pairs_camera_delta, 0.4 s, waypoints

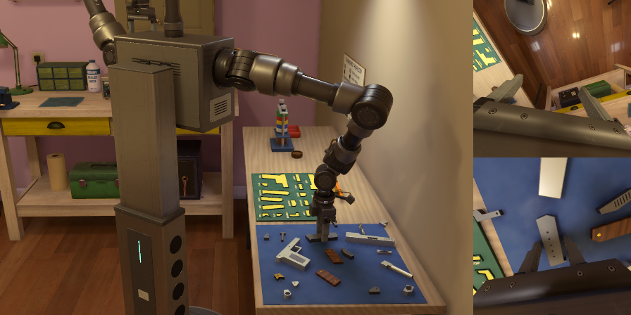R 287 258 1688, 1 93 36, 15 35 -92, 45. L -386 -497 2082, 0 93 36, -84 -20 51, 110. Base. Camera 863, 0 -93 -36

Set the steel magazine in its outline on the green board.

R: position x=+0 y=+4 z=+1 rotation rx=+0.1 ry=-0.1 rz=+0.2 | L: position x=+0 y=+0 z=+0 | base forward=+0 left=+0 turn_left=+0.0
